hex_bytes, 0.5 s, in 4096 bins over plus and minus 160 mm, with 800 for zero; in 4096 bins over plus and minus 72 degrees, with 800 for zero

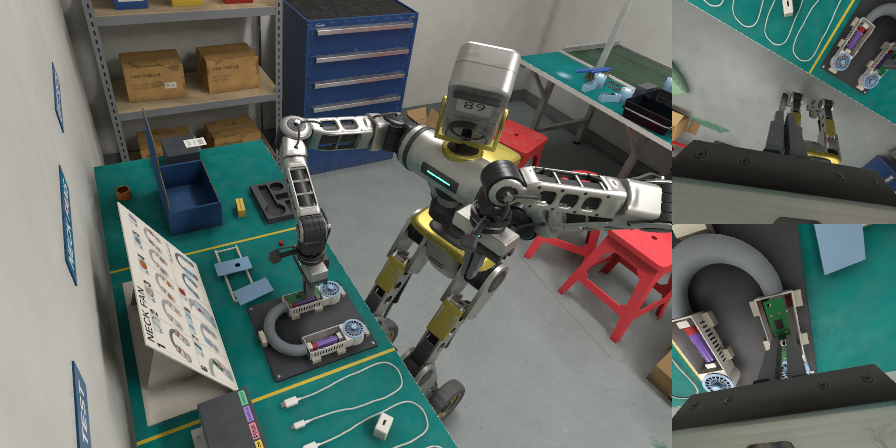R 2 924 812, 0 100 0, -43 0 91, 9. L 311 651 645, 0 100 0, -64 0 77, 4. Base. Camera 983, 5 65 76, 100 -8 0

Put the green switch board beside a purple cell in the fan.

80481186081180A800FFF800800800800800800EFD800800800
